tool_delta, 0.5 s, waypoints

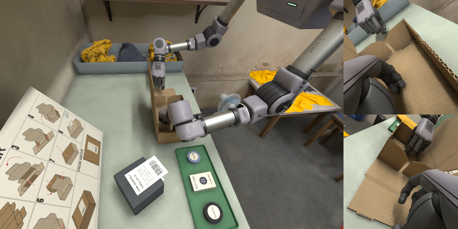R -26 540 774, 0 100 -6, 3 -6 -100, 20, tips 16 22 110, 23 71 112, 5 44 73, -11 40 65, -27 38 58. L 34 549 480, 0 100 0, 29 0 -96, 54, tips 14 -13 124, 24 -81 125, 5 -81 125, -11 -40 66, -27 -38 60. Base. Camera 566, 5 70 71, 100 -7 0

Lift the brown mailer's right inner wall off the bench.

R501499525501500500508t500495498i500506498m500500501r500500502l500500502 L503501517500501500499t498497501i500499500m500495502r500500500l500500500 B500500500
